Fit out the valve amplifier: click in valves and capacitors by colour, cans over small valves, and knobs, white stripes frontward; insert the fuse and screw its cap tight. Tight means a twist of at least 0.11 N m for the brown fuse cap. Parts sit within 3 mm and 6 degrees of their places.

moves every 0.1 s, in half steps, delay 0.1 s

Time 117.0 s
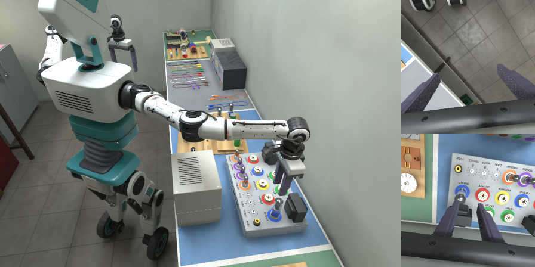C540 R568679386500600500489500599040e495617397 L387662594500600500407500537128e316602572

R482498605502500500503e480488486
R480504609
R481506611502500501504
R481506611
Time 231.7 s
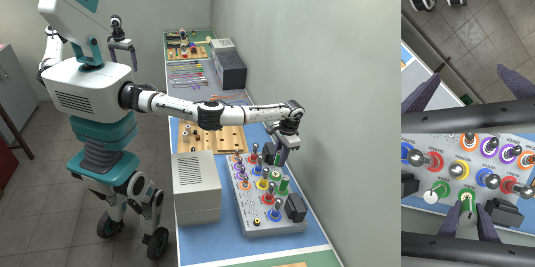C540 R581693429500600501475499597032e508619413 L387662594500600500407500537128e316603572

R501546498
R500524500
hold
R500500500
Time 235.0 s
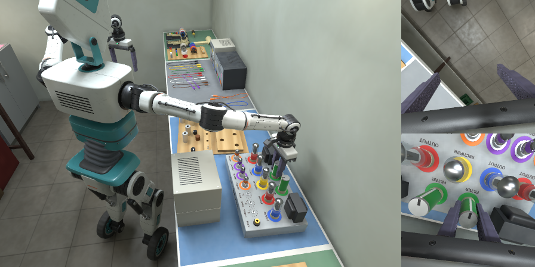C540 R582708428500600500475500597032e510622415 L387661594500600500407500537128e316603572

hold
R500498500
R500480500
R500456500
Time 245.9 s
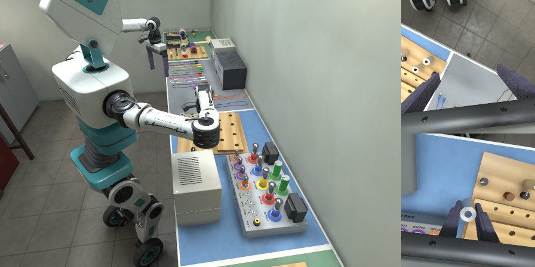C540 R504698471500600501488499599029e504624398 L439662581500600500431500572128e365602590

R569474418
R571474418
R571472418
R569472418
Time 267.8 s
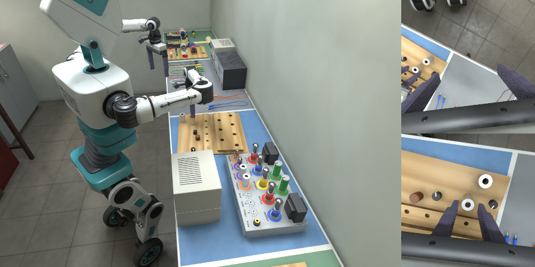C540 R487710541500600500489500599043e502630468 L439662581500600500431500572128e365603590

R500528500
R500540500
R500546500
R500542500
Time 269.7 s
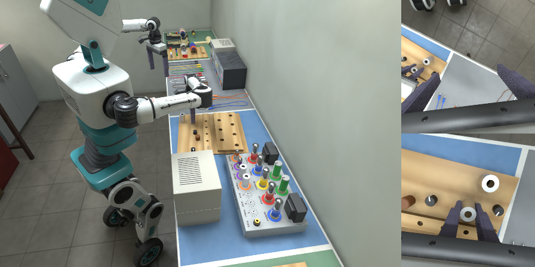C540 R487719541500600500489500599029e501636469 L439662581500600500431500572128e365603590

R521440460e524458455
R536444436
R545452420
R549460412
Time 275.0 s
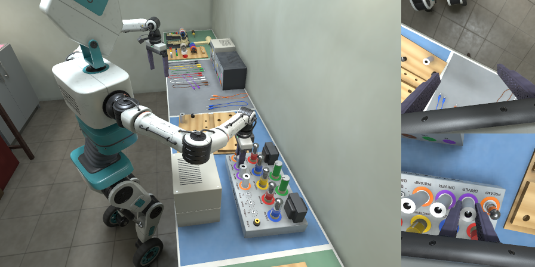C540 R543709443500600500489500599029e496629385 L439662581500600500431500572128e365602590

R500530498
hold
hold
hold
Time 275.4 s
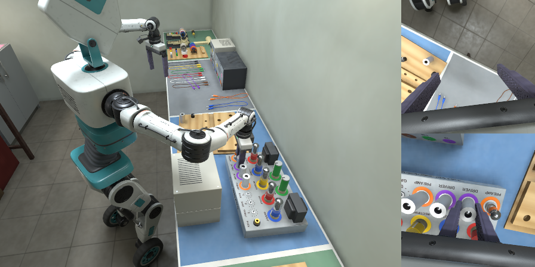C540 R543709443500600500489500599029e497628386 L439662581500600500431500572128e365602591

R500512500
R500498500
R500496500
hold
hold
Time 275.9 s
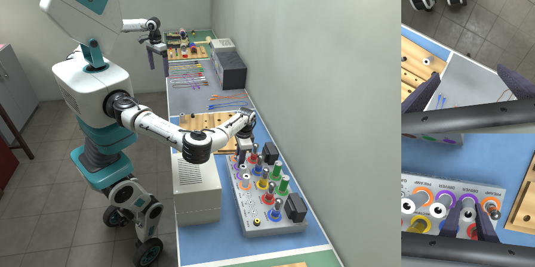C540 R543709443500600500489500599029e496628385 L439662581500600500431500572128e365602590

hold
R500496500500500500510
R500496500500500500508
hold
hold
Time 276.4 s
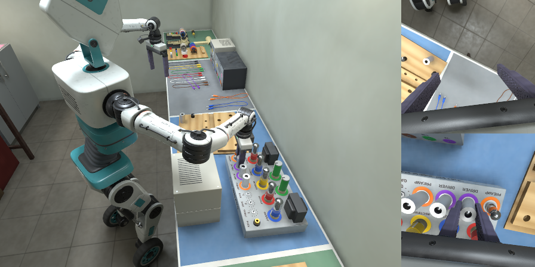C540 R543709443500600500489500599029e496628385 L439662581500600500431500572128e365602590

hold
hold
R498498500
R498480500
R500458500
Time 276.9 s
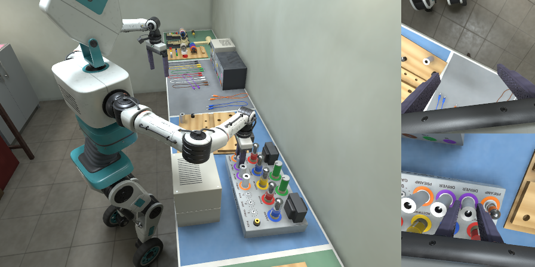C540 R543708443500600500489500599037e496628385 L439662581500600500431500572128e365602590

R500440500
R497432505
R488442517
R475456535
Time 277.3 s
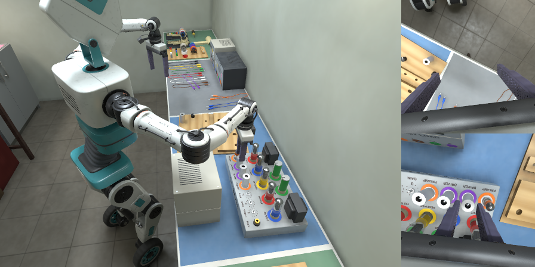C540 R543696443501600500489500599037e496627384 L439662581500600500431500572128e365602590

R462472556
R449484573500500502503e519490530 Le500500498
R442496584e523486538
R441502588
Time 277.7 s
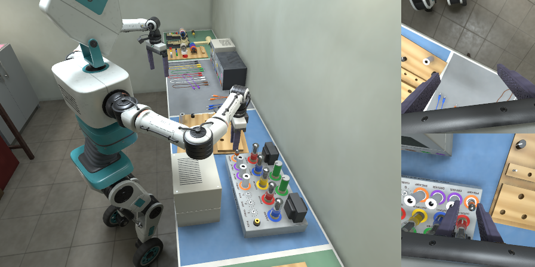C540 R535689454500600500489500599037e499625389 L439662581500600500431500572128e365602590

R439508590
R439508590
R439508590
R439506588502500500503
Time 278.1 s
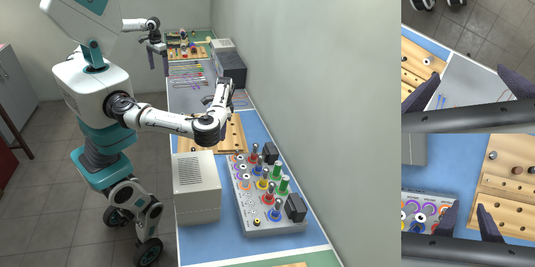C540 R522690474500600500489500599040e505623401 L439662581500600501431500572128e365602590

R437506589e522490577
R439506590e519488588
R439508590e513488591
R439508588
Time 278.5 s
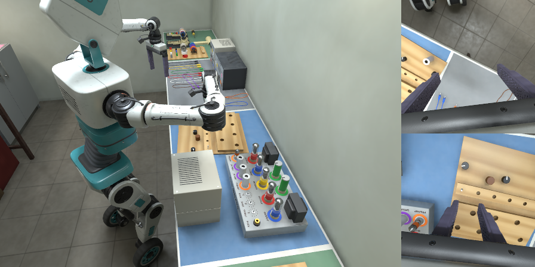C540 R508692494501600500489500599043e510621419 L439662581500600501431500572128e365602590

R439506588
R439506588
R441506590
R439506590
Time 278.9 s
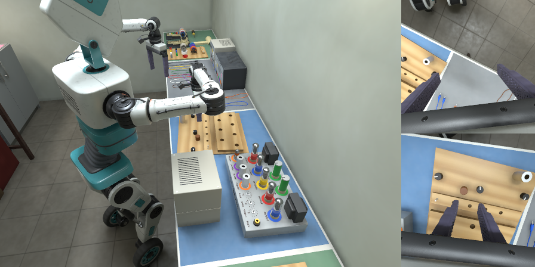C540 R495693513501600500489500599043e510620440 L439662581500600501431500572128e365602590

R439508590e474502599
R441510588e467502596
R442518584e462508591
R446528578e460516581
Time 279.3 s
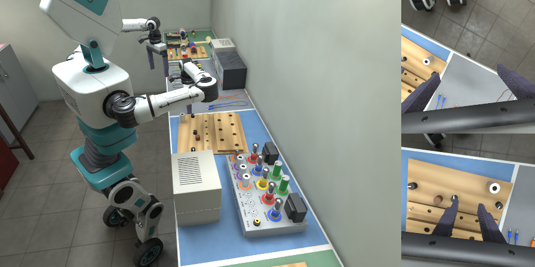C540 R481695533500600500489500599043e505621462 L439662581500600501431500572128e365602590

R459542561e465520562
R473552541
R487552522
R496544507
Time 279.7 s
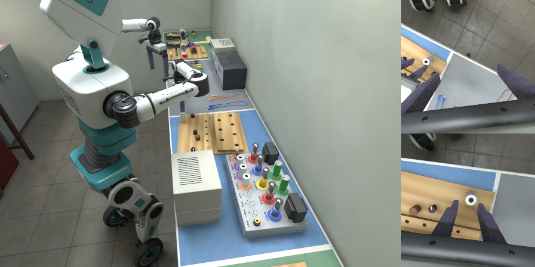C540 R472704546501600500489500599043e497626476 L439662581500600500431500572128e365602590

R500526500
hold
hold
hold
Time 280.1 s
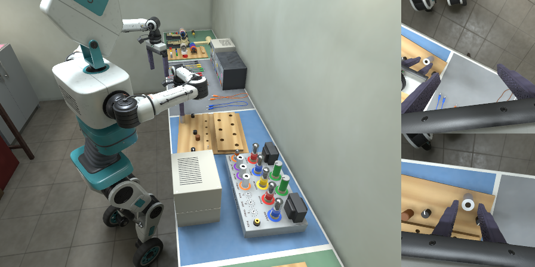C540 R471710547500600500489500599043e496629477 L439662581500600500431500572128e365602590

R502514501
R502530500
R500542500
R500548500
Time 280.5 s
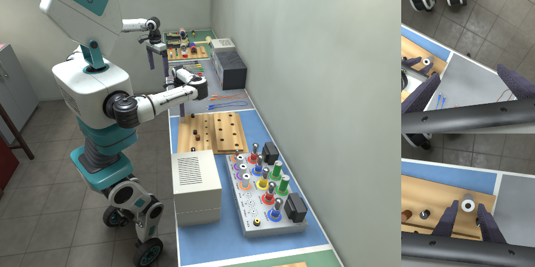C540 R472713547500600501489499599043e496631477 L439662581500600500431500572128e365602590

R500544500
R500532498
R500516500
hold
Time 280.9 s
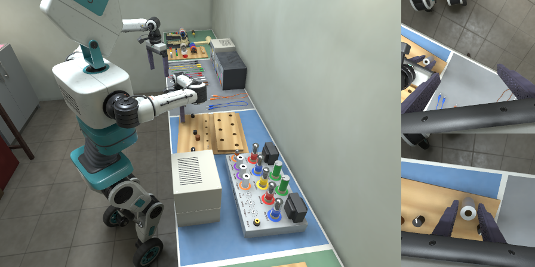C540 R471722547500600500489500599043e495636478 L439662581500600500431500572128e365602590

hold
R500500500500500500460
R500500500500500500460
R500500500500500500460
R500500500500500500460
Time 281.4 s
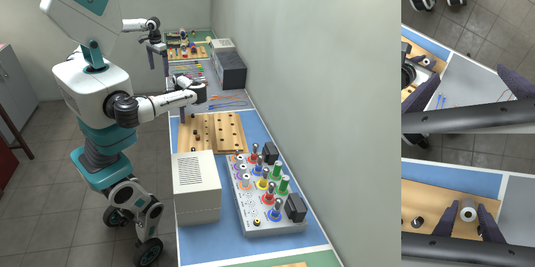C540 R471722547501600501489500599039e495636478 L439662581500600500431500572128e365602590

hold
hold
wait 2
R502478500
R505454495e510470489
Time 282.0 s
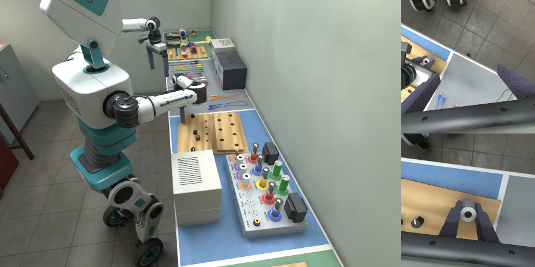C540 R471722547500600500489500599029e495636478 L439662581500600500431500572128e365602590

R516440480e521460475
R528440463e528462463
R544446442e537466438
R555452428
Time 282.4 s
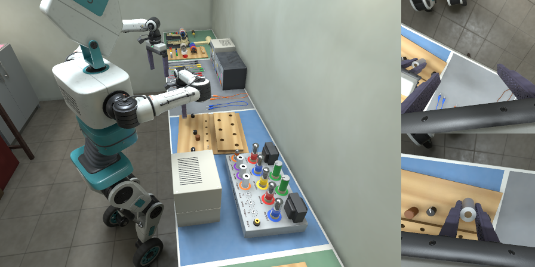C540 R476710541501600501489499599029e499629472 L439662581500600500431500572128e365602590

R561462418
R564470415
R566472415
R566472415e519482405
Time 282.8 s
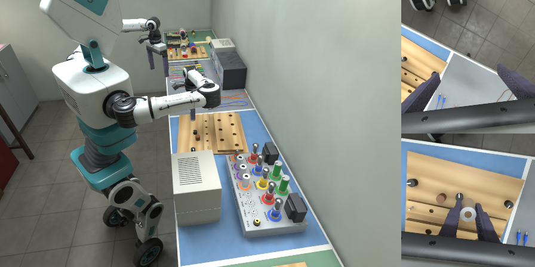C540 R490701523500600501489499599029e508624453 L439662581500600500431500572128e365602590

R566474415e512482409
R566474415
R566474415
R566474415
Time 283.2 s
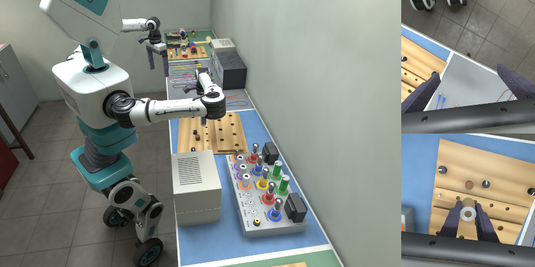C540 R504695505500600501489499599029e511621432 L439662581500600500431500572128e365602590

R566474413
R566472413
R566472415e481492428
R568474414
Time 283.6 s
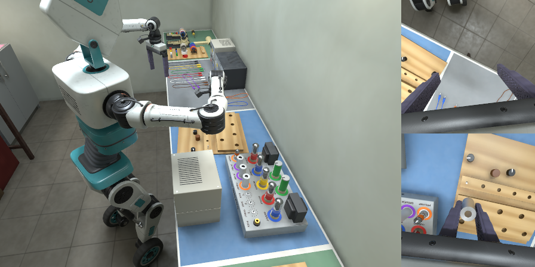C540 R519689486500600501489499599029e509622413 L439662581500600500431500572128e365602590

R566474415
R566476415
R563484419
R557496427
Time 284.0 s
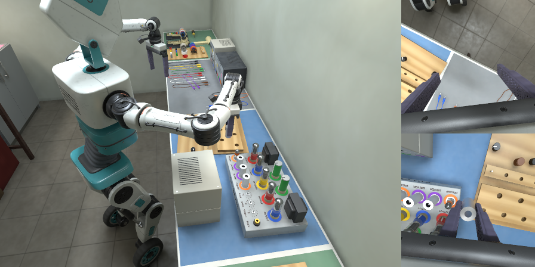C540 R533684467500600501489499599029e504622399 L439662581500600500431500572128e365602590

R543516445
R527534465
R513544485
R505542495
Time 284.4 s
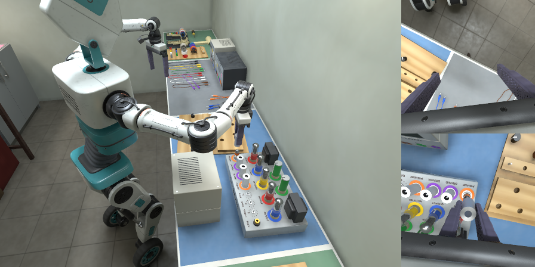C540 R541689457500600501489499599029e501624393 L439662581500600500431500572128e365602590

R502526500
hold
hold
hold
hold
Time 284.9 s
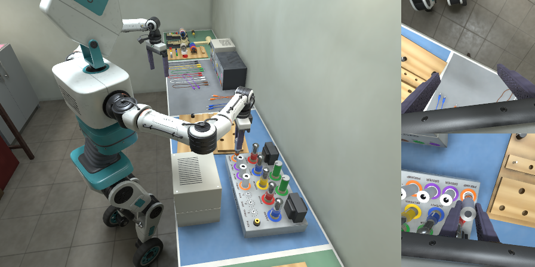C540 R542693456500600500489500599029e501625393 L439662581500600500431500572128e365602590

hold
R500500502
hold
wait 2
R500510500
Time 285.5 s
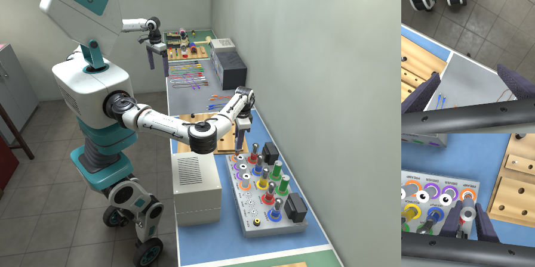C540 R542693457500600501489500599029e501625393 L439662581500600500431500572128e365602590

R500524500
R500534500
R500538500
R500536500
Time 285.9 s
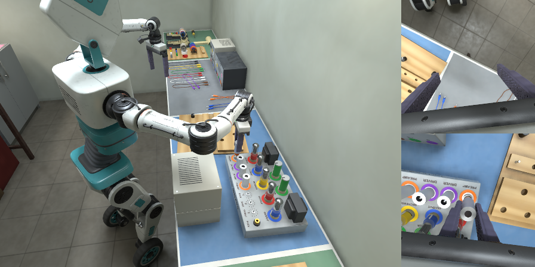C540 R542699457500600501489500599029e501626393 L439662581500600500431500572128e365602590

R500530500
R500518500
hold
hold
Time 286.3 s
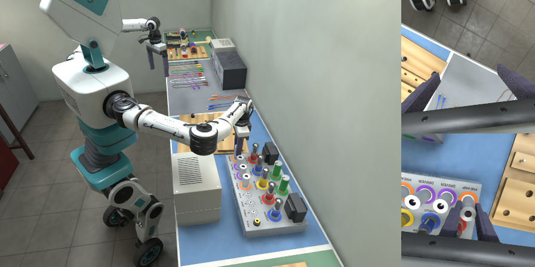C540 R542704457500600500489500599029e502627393 L439662581500600500431500572128e365602590

hold
R500500500
R500502500
R500506500
R500508500
R500510500
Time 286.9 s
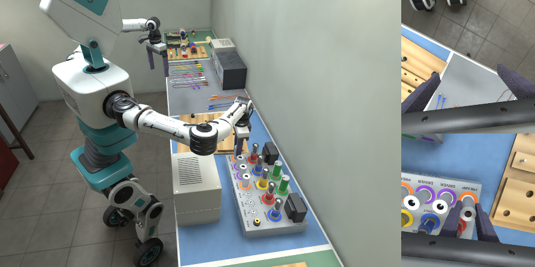C540 R542705457500600501489500599029e502627393 L439662581500600500431500572128e365602590

R500514500
Re500496502 Le502500500
hold
hold
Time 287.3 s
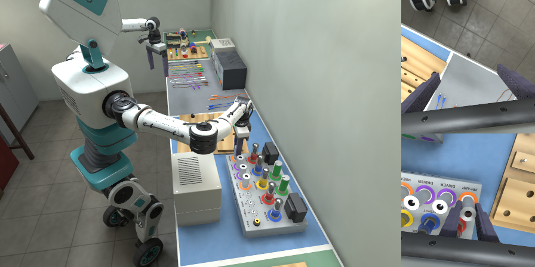C540 R542705457500600500489500599029e502627394 L439662581500600500431500572128e365602590

hold
R500502498
R500492498
R500490500
hold
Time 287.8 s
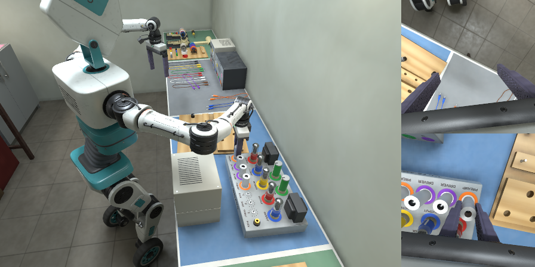C540 R542705456500600500489500599029e502627393 L439662581500600500431500572128e365602590

hold
hold
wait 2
R500502500
R500506498
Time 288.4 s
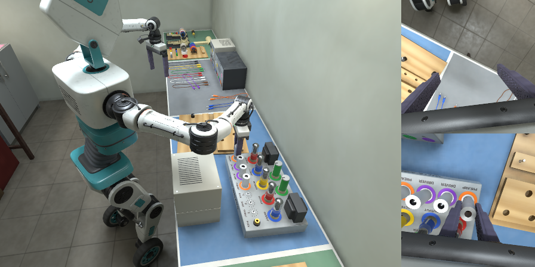C540 R542704457500600501489499599029e502626393 L439662581500600500431500572128e365602590

R500508498
R500508500
R500510500
R500512500
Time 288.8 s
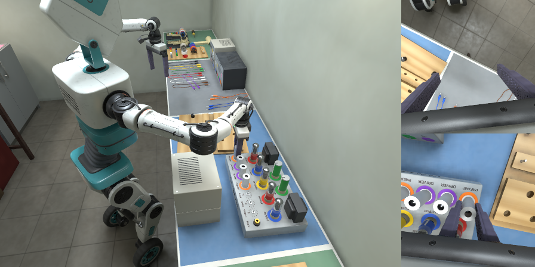C540 R542705456500600500489500599029e502627393 L439662581500600500431500572128e365602590

hold
R500502500
hold
hold
R500510500
